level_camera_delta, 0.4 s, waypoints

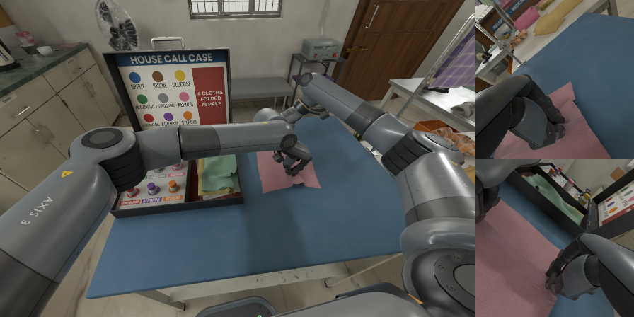R 174 463 555, 0 100 0, -99 0 -13, 0, tips 17 41 123, 24 55 124, 6 43 122, -14 43 56. L 192 464 387, 1 100 -1, -99 1 -14, 0, tips 16 -32 123, 23 -46 123, 6 -48 121, -14 -43 56. Base. Head -11 46. Camera 500, 0 72 70, 100 0 0

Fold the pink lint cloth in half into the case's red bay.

R500496500t502515494i499492497m500497498r500500500 L500496500499500500500t503486496i500505498m500501499r500501501 B500500500
